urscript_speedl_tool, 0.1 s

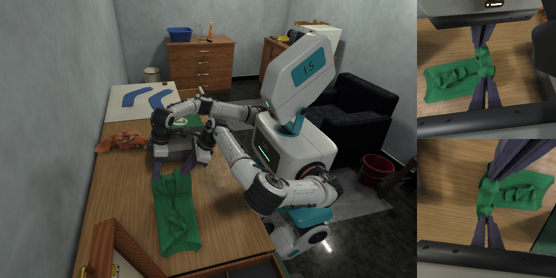R -194 654 658, -18 98 -9, 25 -4 -97, 7. L -82 651 682, -47 88 6, -14 -14 98, 7. Base. Camera 1592, 1 58 81, 100 -2 0

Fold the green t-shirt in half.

speedl(in_tool([0.003, 0.152, 0.004, 0.03, -0.10, -0.01]), a=5) # right
rq_move(239) # right
speedl(in_tool([0.007, -0.159, -0.032, -0.06, 0.02, -0.11]), a=5) # left
rq_move(252) # left
set_base([0.000, 0.000, 0.00])
